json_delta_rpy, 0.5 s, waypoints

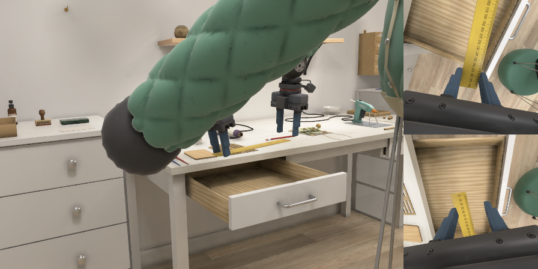R 366 -633 863, 5 -6 -100, -84 53 -8, 51. L 532 -431 834, -13 -17 -98, -83 56 1, 33. Camera 252 575 1073, 31 -93 -18, -95 -31 -4

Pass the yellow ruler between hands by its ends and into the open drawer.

{"right": {"position": {"x": -92.2, "y": 33.9, "z": -62.3}, "rotation": {"roll": -8.4, "pitch": -8.6, "yaw": 0.4}, "grip": 0.00}, "left": {"position": {"x": -27.1, "y": -43.0, "z": -90.1}, "rotation": {"roll": -0.3, "pitch": -0.8, "yaw": -8.5}, "grip": 0.00}}
